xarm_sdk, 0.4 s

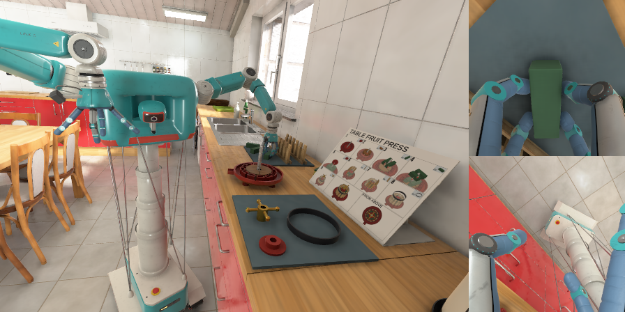R 373 -240 246, 1 1 -100, -95 31 -1, 62, tips 0 -38 123, 95 0 110, 0 38 123, -95 0 110. L 252 603 37, -1 0 -100, -37 -93 0, 41, tips 0 26 123, 29 0 123, 0 -28 123, -27 0 123. Base. Camera 1059 -322 416, -73 60 -32, 62 78 8
right.set_servo_cartesian([372.8, -240.0, 246.5, -179.7, 0.6, -108.2])
right.set_gripper_position(418)
right.move_thumb(0.0, -37.6, 123.0)
right.move_index(94.9, 0.0, 109.7)
right.move_middle(0.0, 37.8, 122.9)
right.move_ring(-94.6, 0.0, 110.1)
left.set_servo_cartesian([252.4, 603.0, 37.1, -180.0, 0.4, -21.9])
left.set_gripper_position(278)
left.move_thumb(0.0, 26.4, 123.1)
left.move_index(29.0, 0.0, 123.0)
left.move_middle(0.0, -28.3, 123.1)
left.move_ring(-27.2, 0.0, 123.0)
base.move(0.0, 0.0, 0.0)

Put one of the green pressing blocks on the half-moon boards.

right.set_servo_cartesian([372.7, -240.1, 246.5, -179.7, 0.6, -108.2])
right.set_gripper_position(420)
right.move_thumb(0.0, -36.9, 123.0)
right.move_index(95.9, 0.0, 109.0)
right.move_middle(0.0, 38.2, 122.9)
right.move_ring(-97.1, 0.0, 107.6)
left.set_servo_cartesian([256.4, 596.9, 60.5, -179.6, 0.2, -25.4])
left.set_gripper_position(162)
left.move_thumb(0.0, 8.5, 115.4)
left.move_index(4.0, 0.0, 112.0)
left.move_middle(0.0, -3.3, 112.1)
left.move_ring(-5.0, 0.0, 112.6)
